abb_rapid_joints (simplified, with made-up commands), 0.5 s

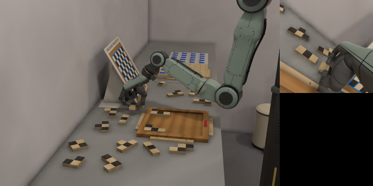R joints -13 3 113 10 -81 -16, 554 163 43, -1 -1 -100, 86 50 -1, 12, tips 23 34 130, 24 76 131, 8 54 76, -14 51 68. Torso joints 716. Base. Camera -455 1293 660, 61 -71 -34, -76 -65 0
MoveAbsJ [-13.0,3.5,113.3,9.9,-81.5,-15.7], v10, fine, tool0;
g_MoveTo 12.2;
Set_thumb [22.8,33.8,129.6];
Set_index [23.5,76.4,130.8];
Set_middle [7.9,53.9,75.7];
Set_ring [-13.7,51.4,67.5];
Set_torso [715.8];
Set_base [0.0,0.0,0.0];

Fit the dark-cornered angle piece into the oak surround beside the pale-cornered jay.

MoveAbsJ [-12.9,3.7,113.0,10.0,-81.4,-15.8], v300, fine, tool0;
g_MoveTo 0.0;
Set_thumb [24.2,49.9,122.5];
Set_index [26.1,61.8,123.8];
Set_middle [8.0,53.1,76.4];
Set_ring [-13.6,51.4,67.5];
Set_base [-94.9,-0.1,0.1];
